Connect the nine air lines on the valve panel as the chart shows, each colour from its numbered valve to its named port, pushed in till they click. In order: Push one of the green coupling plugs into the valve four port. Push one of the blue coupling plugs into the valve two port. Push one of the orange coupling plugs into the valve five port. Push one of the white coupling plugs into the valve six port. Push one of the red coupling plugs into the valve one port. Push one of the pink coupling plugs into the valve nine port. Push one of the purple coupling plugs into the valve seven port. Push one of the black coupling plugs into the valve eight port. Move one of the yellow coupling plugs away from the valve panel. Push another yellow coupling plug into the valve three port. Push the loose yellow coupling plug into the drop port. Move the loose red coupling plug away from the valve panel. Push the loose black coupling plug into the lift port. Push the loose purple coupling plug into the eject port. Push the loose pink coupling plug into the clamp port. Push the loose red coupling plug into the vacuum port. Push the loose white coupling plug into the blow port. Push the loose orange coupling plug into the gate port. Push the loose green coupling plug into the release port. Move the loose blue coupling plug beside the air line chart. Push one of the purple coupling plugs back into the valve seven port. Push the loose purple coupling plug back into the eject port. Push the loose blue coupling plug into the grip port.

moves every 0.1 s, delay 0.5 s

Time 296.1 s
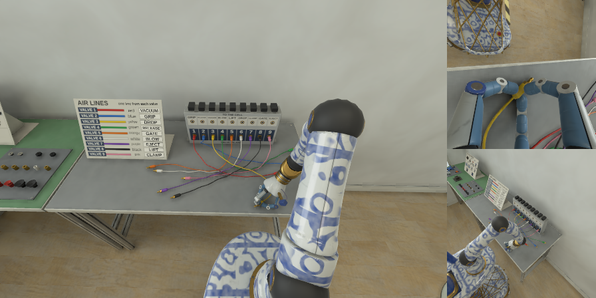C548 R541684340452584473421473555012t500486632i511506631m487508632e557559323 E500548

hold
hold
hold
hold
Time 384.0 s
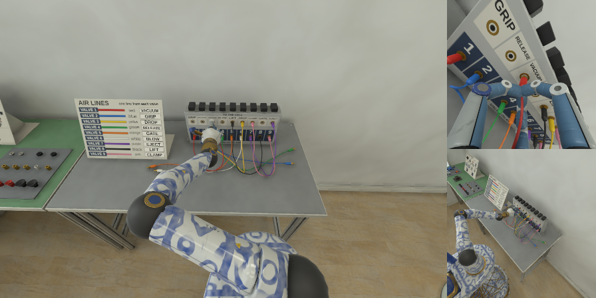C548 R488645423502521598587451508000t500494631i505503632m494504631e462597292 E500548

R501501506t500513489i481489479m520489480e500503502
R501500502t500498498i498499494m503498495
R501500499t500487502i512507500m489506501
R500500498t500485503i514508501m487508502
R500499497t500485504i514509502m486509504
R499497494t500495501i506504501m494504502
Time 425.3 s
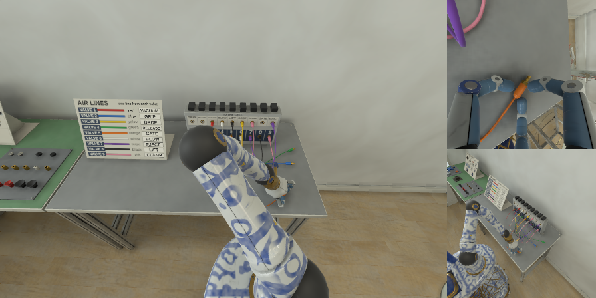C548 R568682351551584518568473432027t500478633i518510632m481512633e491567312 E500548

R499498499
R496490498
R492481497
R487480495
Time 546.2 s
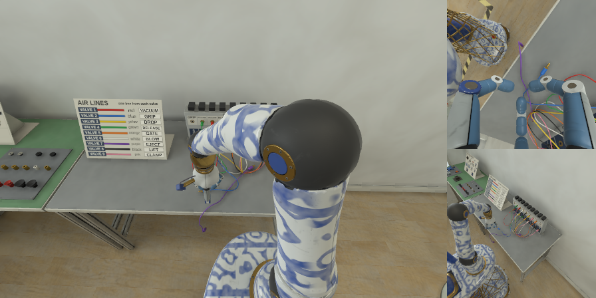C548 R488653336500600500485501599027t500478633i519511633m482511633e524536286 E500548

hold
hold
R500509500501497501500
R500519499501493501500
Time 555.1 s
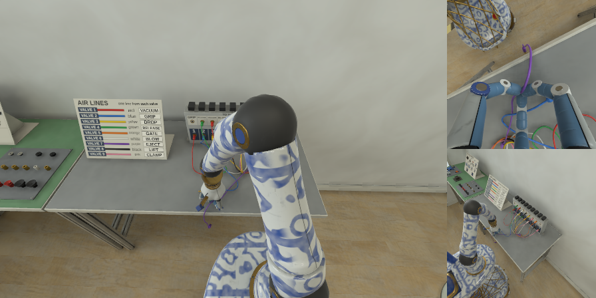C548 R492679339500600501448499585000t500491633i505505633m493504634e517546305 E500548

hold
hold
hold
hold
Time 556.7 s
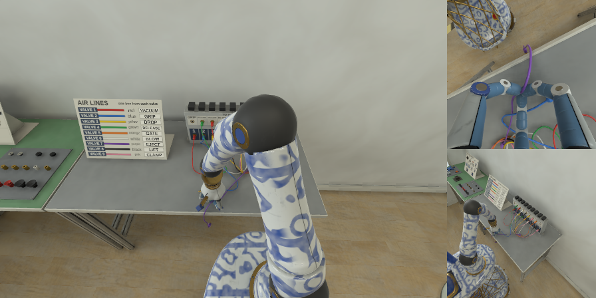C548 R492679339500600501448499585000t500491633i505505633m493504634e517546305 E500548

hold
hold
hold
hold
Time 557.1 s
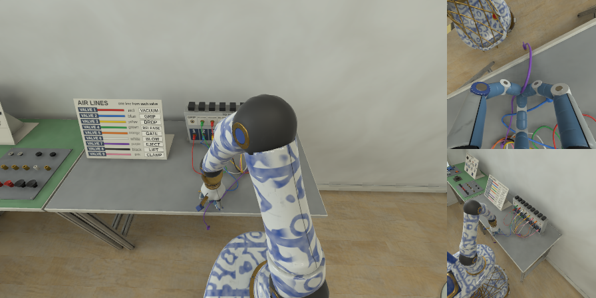C548 R492679339500600501448499585000t500491633i505505633m493504634e517546305 E500548

hold
hold
hold
hold
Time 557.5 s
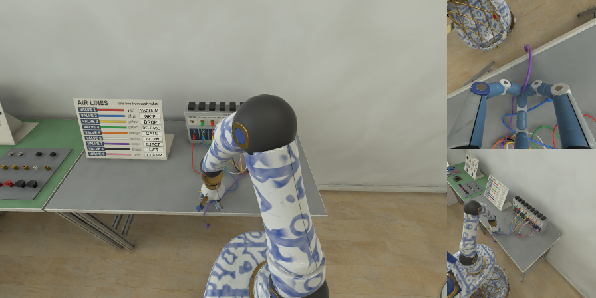C548 R492679339500600501448499585000t500491633i505505633m493504634e517546305 E500548

hold
hold
hold
hold
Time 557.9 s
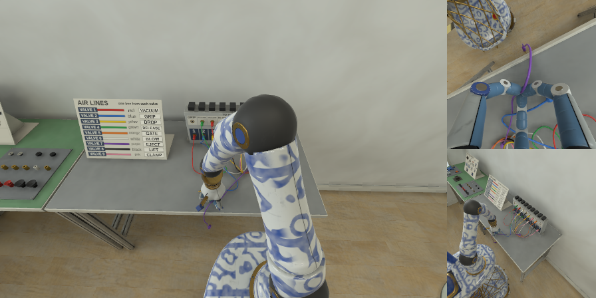C548 R492679339500600501448499585000t500491633i505505633m493504634e517546305 E500548

hold
hold
hold
hold
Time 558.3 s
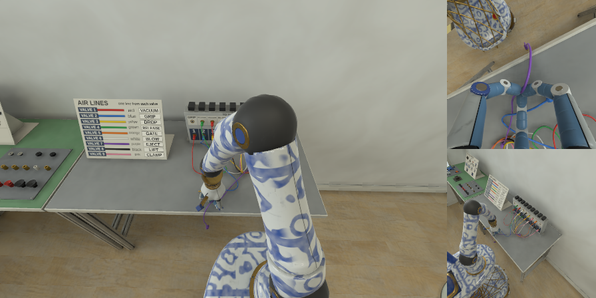C548 R492679339500600501448499585000t500491633i505505633m493504634e517546305 E500548

hold
R494499493
R488499486
R485498483
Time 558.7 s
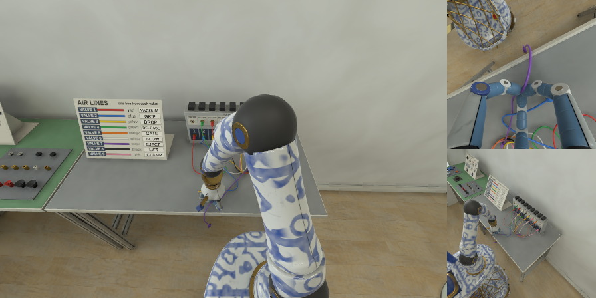C548 R492679339500600501448499585000t500491633i505505633m493504634e517546305 E500548

R486498483
R486498482499500500500
R485499482
R485498483
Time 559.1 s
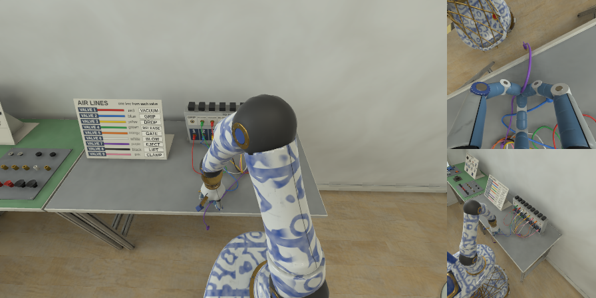C548 R491679338500600501448499585000t500491633i505505633m493504634e516546305 E500548

R486498483
R486498482
R485499482
R485498483
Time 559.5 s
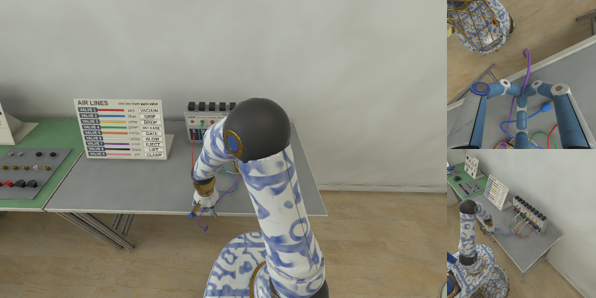C548 R485678331500600501448499585000t500491633i505505633m493504634e513545301 E500548

R486498483
R487498484
R488499486
R492499492
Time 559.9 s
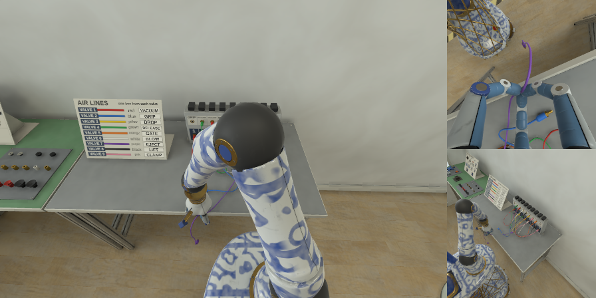C548 R479677324500600500448500585000t500491633i505505633m493504634e509544297 E500548

hold
R500500500
hold
hold
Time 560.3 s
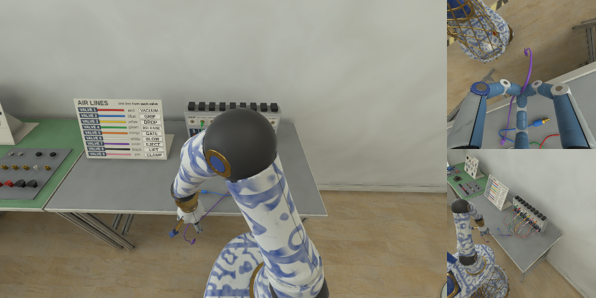C548 R473677317500600500448500585000t500491633i505505633m493504634e506544293 E500548

hold
hold
hold
hold
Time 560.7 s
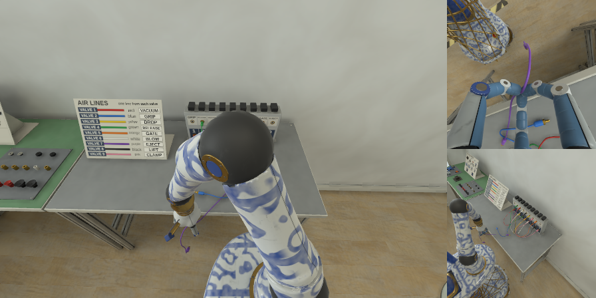C548 R471676315500600500448500585000t500491633i505505633m493504634e505544292 E500548

hold
hold
hold
hold
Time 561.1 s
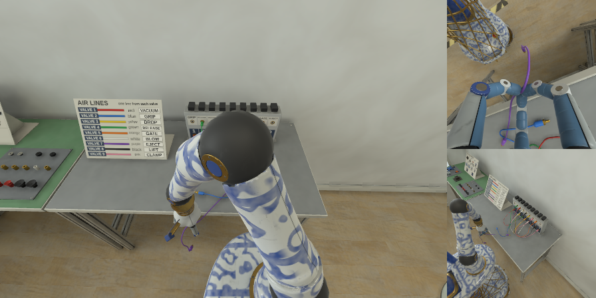C548 R471677315500600500448500585000t500491633i505505633m493504634e505544292 E500548

hold
hold
hold
hold
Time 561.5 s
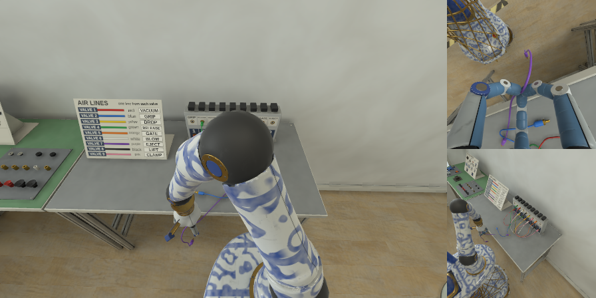C548 R471677315500600500448500585000t500491633i505505633m493504634e505544292 E500548

hold
hold
hold
hold
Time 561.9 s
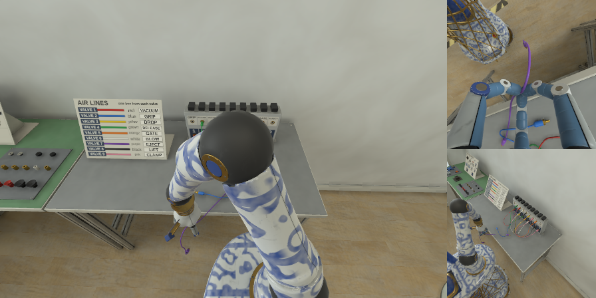C548 R471677315500600500448500585000t500491633i505505633m493504634e505544292 E500548

hold
hold
hold
hold
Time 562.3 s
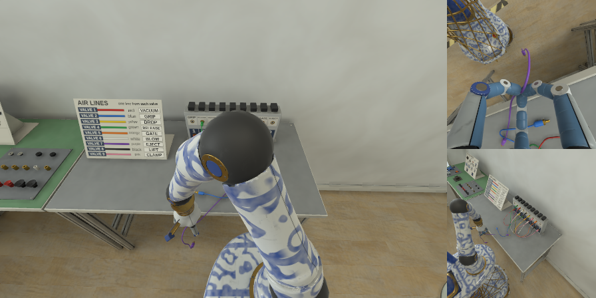C548 R471677315500600500448500585000t500491633i505505633m493504634e505544292 E500548

hold
hold
hold
hold
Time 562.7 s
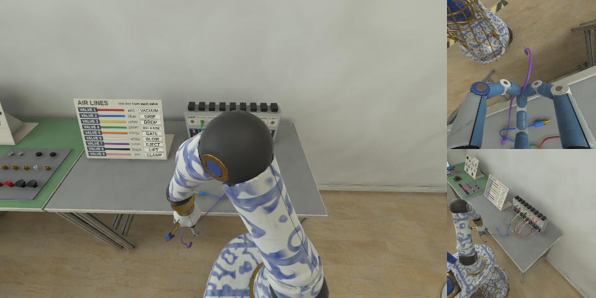C548 R471677315500600500448500585000t500491633i505505633m493504634e505544292 E500548

hold
hold
hold
hold
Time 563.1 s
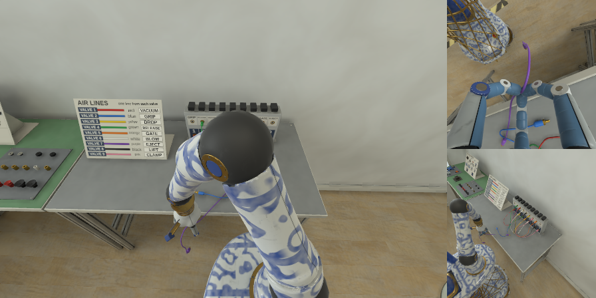C548 R471677315500600500448500585000t500491633i505505633m493504634e505544292 E500548

hold
hold
hold
hold
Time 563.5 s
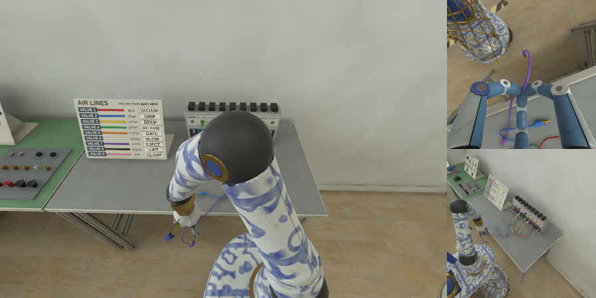C548 R471677315500600500448500585000t500491633i505505633m493504634e505544292 E500548

hold
hold
hold
hold
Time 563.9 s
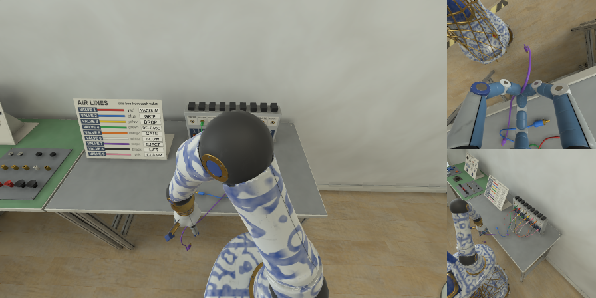C548 R471677315500600500448500585000t500491633i505505633m493504634e505544292 E500548

hold
hold
hold
hold
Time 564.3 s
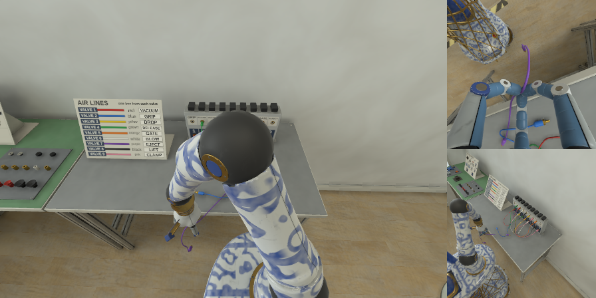C548 R471677315500600500448500585000t500491633i505505633m493504634e505544292 E500548

hold
hold
hold
hold
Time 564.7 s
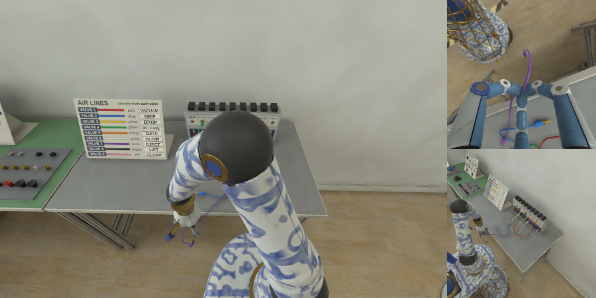C548 R471677315500600500448500585000t500491633i505505633m493504634e505544292 E500548

hold
hold
hold
hold
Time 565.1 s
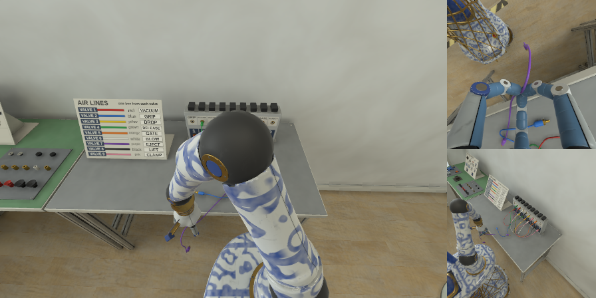C548 R471677315500600500448500585000t500491633i505505633m493504634e505544292 E500548

hold
hold
hold
hold
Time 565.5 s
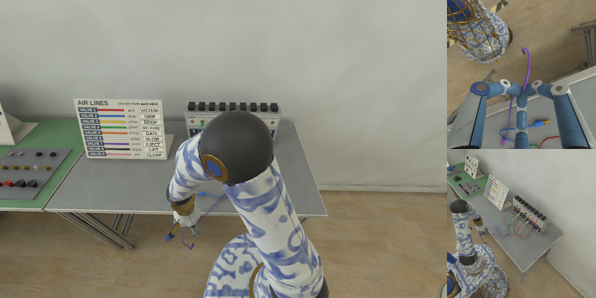C548 R471677315500600500448500585000t500491633i505505633m493504634e505544292 E500548

hold
hold
hold
hold
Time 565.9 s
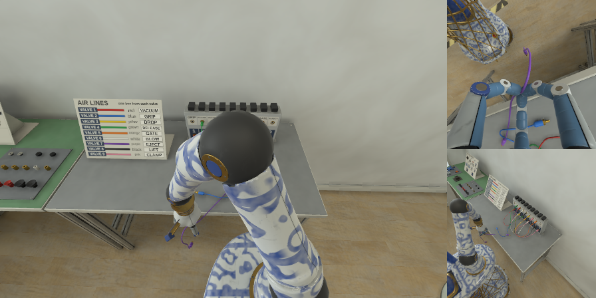C548 R471677315500600500448500585000t500491633i505505633m493504634e505544292 E500548

hold
hold
hold
hold
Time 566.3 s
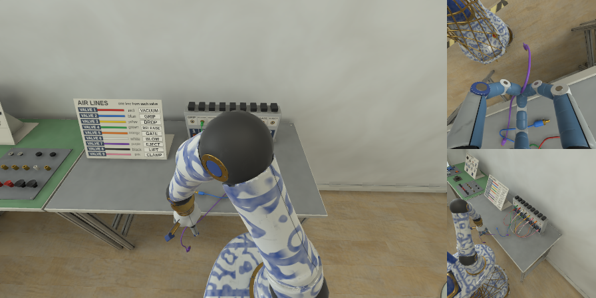C548 R471677315500600500448500585000t500491633i505505633m493504634e505544292 E500548

hold
hold
hold
hold
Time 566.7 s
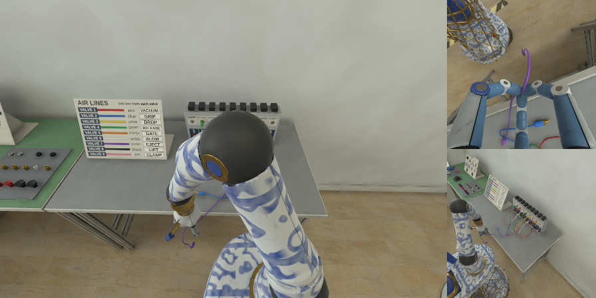C548 R471677315500600500448500585000t500491633i505505633m493504634e505544292 E500548

hold
hold
hold
hold
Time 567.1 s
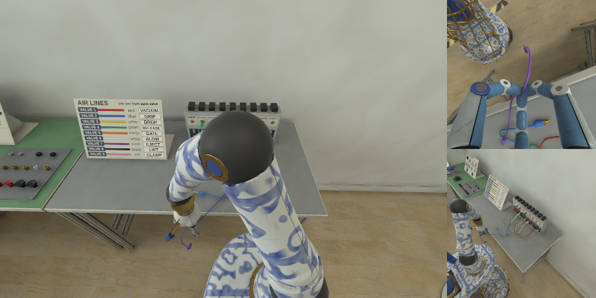C548 R471677315500600500448500585000t500491633i505505633m493504634e505544292 E500548

hold
hold
hold
hold
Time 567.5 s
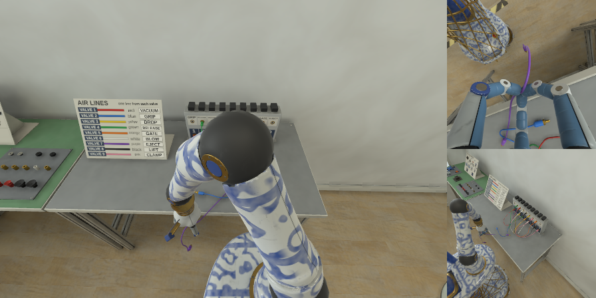C548 R471677315500600500448500585000t500491633i505505633m493504634e505544292 E500548

R491499499
R482499498
R477498497
R477498497
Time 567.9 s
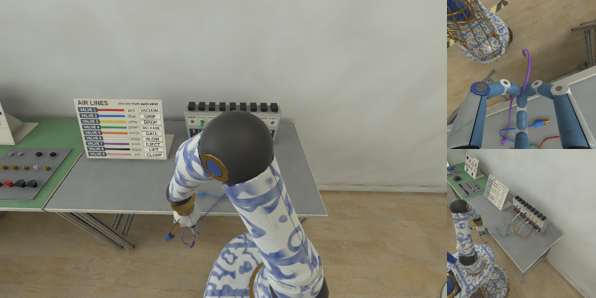C548 R471677315500600500448500585000t500491633i505505633m493504634e505544292 E500548

R477498497
R477499498
R477498498
R477498497
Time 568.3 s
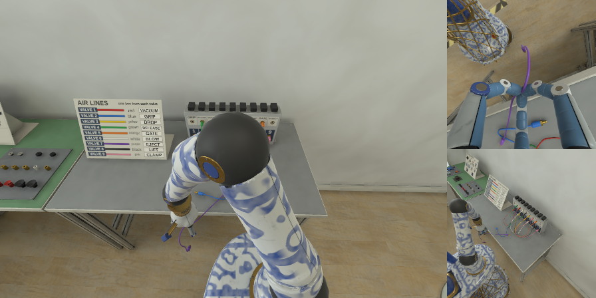C548 R467676315500600500448500585000t500491633i505505633m493504634e504545292 E500548

R477498497
R477499498
R477499498
R477498498
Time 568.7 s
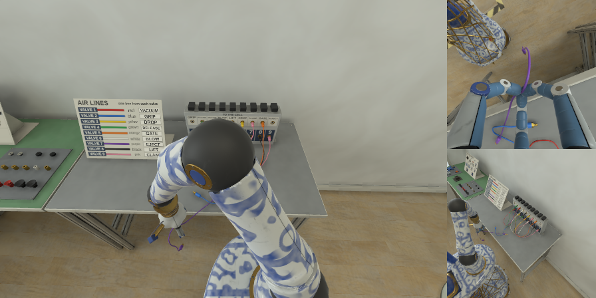C548 R458676314500600500448500585000t500491633i505505633m493504634e499547291 E500548

R477498497
R477498497
R478499498
R478498498
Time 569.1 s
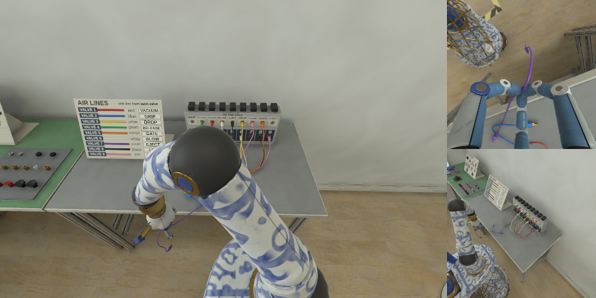C548 R448675313500600500448500585000t500491633i505505633m493504634e494549291 E500548

R479498498500500501500
R482498498
R489500499
hold
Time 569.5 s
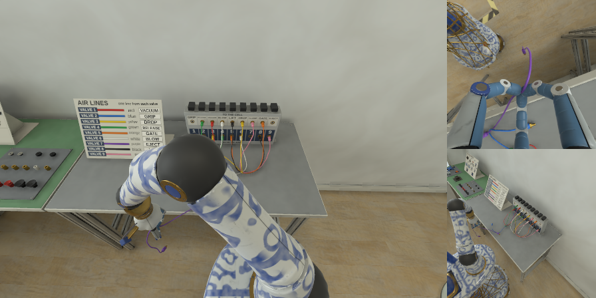C548 R438675312500600500448500585000t500491633i505505633m493504634e490553290 E500548

R500499500
hold
hold
hold
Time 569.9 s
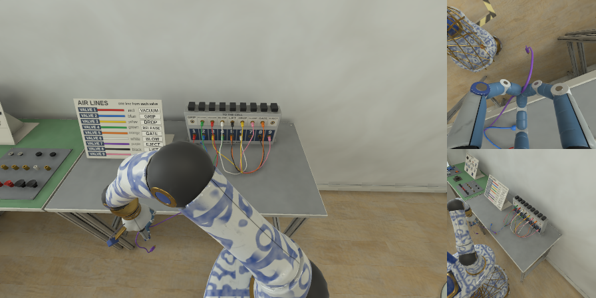C548 R429674311500600500448500585000t500491633i505505633m493504634e486556290 E500548

hold
hold
hold
hold
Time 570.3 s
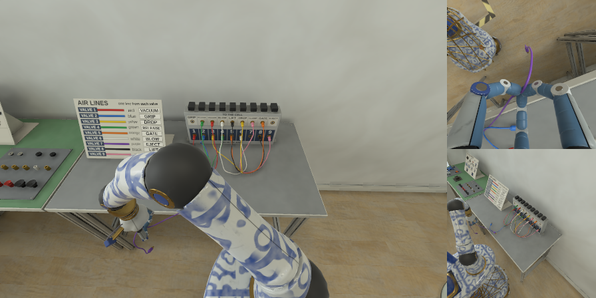C548 R428674311499600500448500585000t500491633i505505633m493504634e485556290 E500548

hold
hold
hold
hold
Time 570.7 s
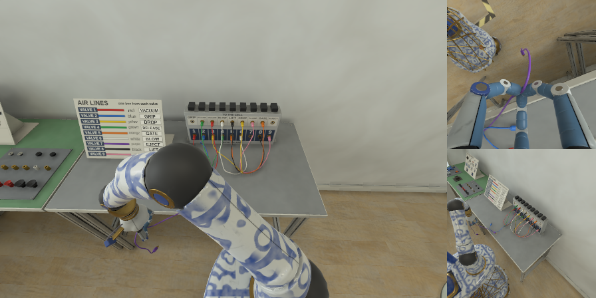C548 R428674311499600500448500585000t500491633i505505633m493504634e485556290 E500548

hold
hold
hold
hold
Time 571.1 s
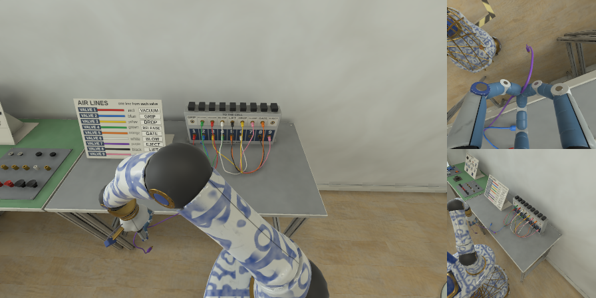C548 R428674311499600500448500585000t500491633i505505633m493504634e485556290 E500548

hold
hold
hold
hold
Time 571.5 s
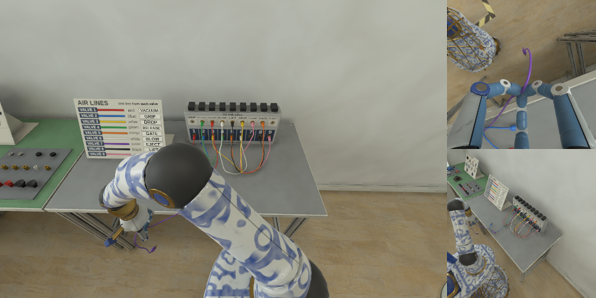C548 R428674311499600500448500585000t500491633i505505633m493504634e485556290 E500548

hold
hold
hold
hold
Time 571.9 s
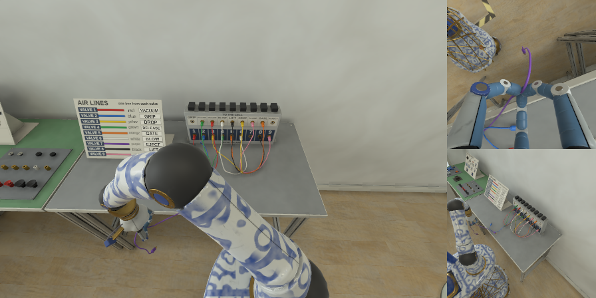C548 R428674311499600500448500585000t500491633i505505633m493504634e485556290 E500548

hold
hold
hold
hold
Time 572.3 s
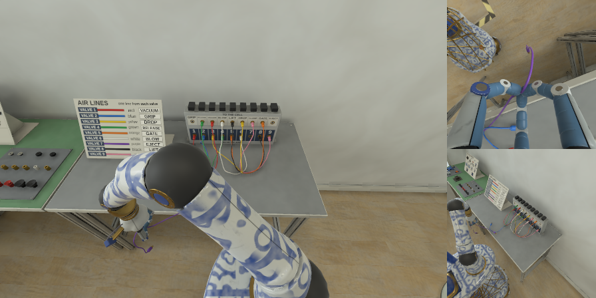C548 R428674311499600500448500585000t500491633i505505633m493504634e485556290 E500548

hold
hold
hold
hold
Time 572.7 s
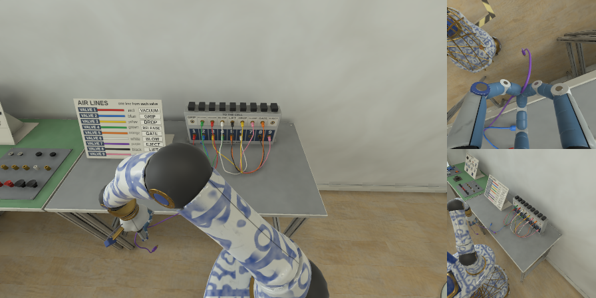C548 R428674311499600500448500585000t500491633i505505633m493504634e485556290 E500548

hold
hold
hold
hold
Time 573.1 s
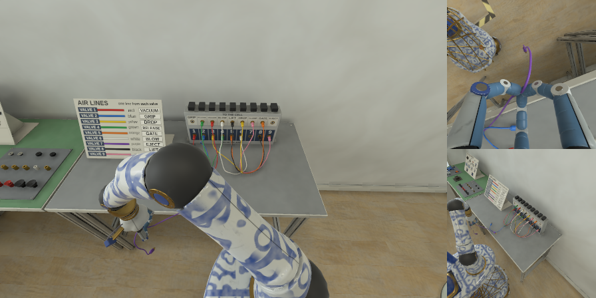C548 R428674311499600500448500585000t500491633i505505633m493504634e485556290 E500548

hold
hold
hold
hold
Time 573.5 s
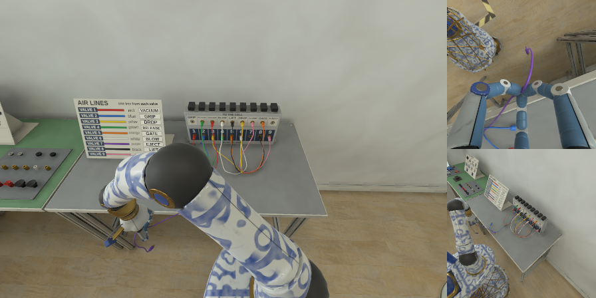C548 R428674311499600500448500585000t500491633i505505633m493504634e485556290 E500548

hold
hold
hold
hold
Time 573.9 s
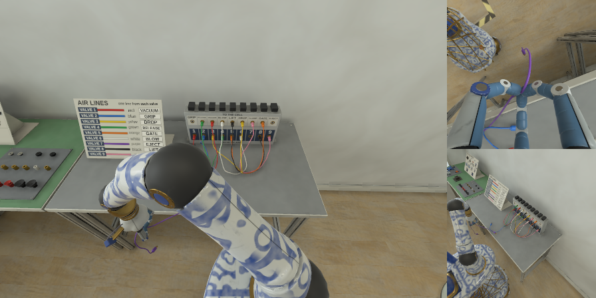C548 R428674311499600500448500585000t500491633i505505633m493504634e485556290 E500548

hold
hold
hold
hold
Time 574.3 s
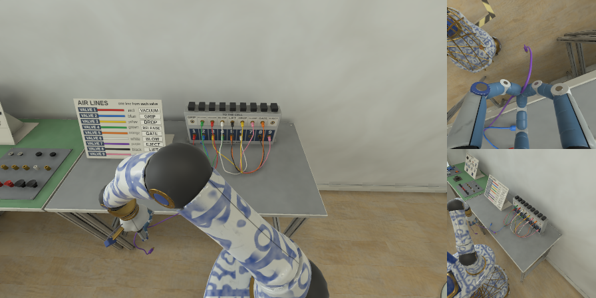C548 R428674311499600500448500585000t500491633i505505633m493504634e485556290 E500548

hold
hold
hold
hold
